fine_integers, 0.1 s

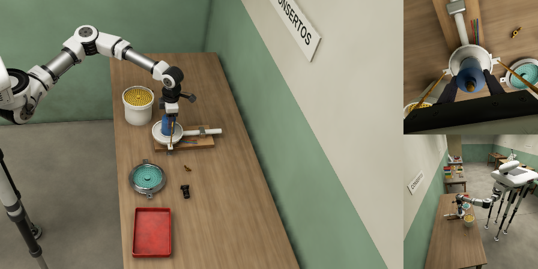R 758 -157 133, 0 1 -100, -37 -93 -1, 57. Base. Camera 182 -1041 1200, 45 52 -73, 83 -54 13
75821,-15737,13344,-30800,5840,-4,5707,0,0,0

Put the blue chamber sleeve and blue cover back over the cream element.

75825,-15732,12800,-30805,5840,-13,4709,6,5,4
